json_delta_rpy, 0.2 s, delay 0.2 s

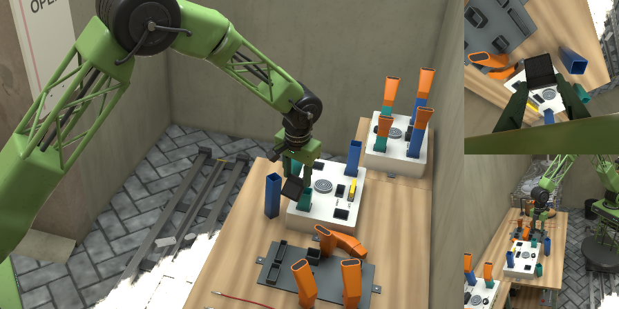R 906 14 181, 11 4 -99, -38 92 0, 51. Base. Camera 239 -874 1049, 38 72 -58, 89 -46 1

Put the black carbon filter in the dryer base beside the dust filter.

{"arm": {"position": {"x": 25.8, "y": 3.6, "z": 15.8}, "rotation": {"roll": 0.9, "pitch": -5.7, "yaw": -10.1}, "grip": 0.38}}
